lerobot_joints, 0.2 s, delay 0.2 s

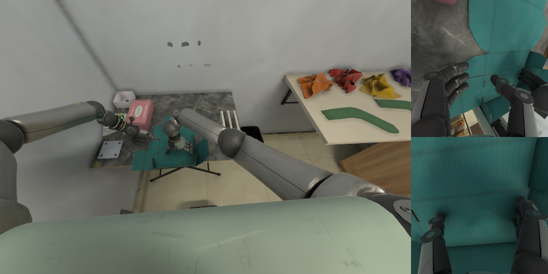R joints 52 -16 -60 36 -75 -52 -145, 510 120 17, 1 0 -100, -1 -100 0, 126, tips 0 -76 145, 23 74 146, 0 75 147, -23 74 146. L joints 79 47 -115 67 -43 32 -152, 581 307 62, 2 -49 -87, 0 -87 49, 40, tips 0 30 145, 23 -28 146, 0 -27 146, -23 -28 146. Torso joints 779. Camera 124 -3 753, 54 -4 -84, -8 -100 0
{"right_j1.pos": 52.5, "right_j2.pos": -15.8, "right_j3.pos": -60.2, "right_j4.pos": 36.4, "right_j5.pos": -75.4, "right_j6.pos": -51.8, "right_j7.pos": -144.6, "right_grip.pos": 100, "right_thumb_x.pos": 0.0, "right_thumb_y.pos": -75.9, "right_thumb_z.pos": 144.8, "right_index_x.pos": 23.0, "right_index_y.pos": 74.2, "right_index_z.pos": 146.5, "right_middle_x.pos": 0.0, "right_middle_y.pos": 74.5, "right_middle_z.pos": 146.6, "right_ring_x.pos": -23.0, "right_ring_y.pos": 74.4, "right_ring_z.pos": 146.3, "left_j1.pos": 79.0, "left_j2.pos": 47.0, "left_j3.pos": -114.6, "left_j4.pos": 66.5, "left_j5.pos": -42.8, "left_j6.pos": 31.7, "left_j7.pos": -152.2, "left_grip.pos": 31, "left_thumb_x.pos": 0.0, "left_thumb_y.pos": 30.1, "left_thumb_z.pos": 145.0, "left_index_x.pos": 23.0, "left_index_y.pos": -28.0, "left_index_z.pos": 146.5, "left_middle_x.pos": 0.0, "left_middle_y.pos": -27.2, "left_middle_z.pos": 146.3, "left_ring_x.pos": -23.0, "left_ring_y.pos": -27.8, "left_ring_z.pos": 146.3, "t1.pos": 779.2}

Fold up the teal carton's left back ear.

{"right_j1.pos": 51.3, "right_j2.pos": -15.2, "right_j3.pos": -60.6, "right_j4.pos": 36.4, "right_j5.pos": -74.0, "right_j6.pos": -51.1, "right_j7.pos": -145.1, "right_grip.pos": 93, "right_thumb_x.pos": 0.0, "right_thumb_y.pos": -61.4, "right_thumb_z.pos": 149.6, "right_index_x.pos": 23.0, "right_index_y.pos": 68.4, "right_index_z.pos": 148.6, "right_middle_x.pos": 0.0, "right_middle_y.pos": 67.3, "right_middle_z.pos": 149.1, "right_ring_x.pos": -23.0, "right_ring_y.pos": 60.4, "right_ring_z.pos": 150.3, "left_j1.pos": 78.6, "left_j2.pos": 46.6, "left_j3.pos": -114.8, "left_j4.pos": 65.7, "left_j5.pos": -42.6, "left_j6.pos": 32.0, "left_j7.pos": -152.4, "left_grip.pos": 31, "left_thumb_x.pos": 0.0, "left_thumb_y.pos": 29.3, "left_thumb_z.pos": 144.3, "left_index_x.pos": 23.0, "left_index_y.pos": -28.4, "left_index_z.pos": 146.5, "left_middle_x.pos": 0.0, "left_middle_y.pos": -27.3, "left_middle_z.pos": 146.4, "left_ring_x.pos": -23.0, "left_ring_y.pos": -28.2, "left_ring_z.pos": 146.9, "t1.pos": 778.2}
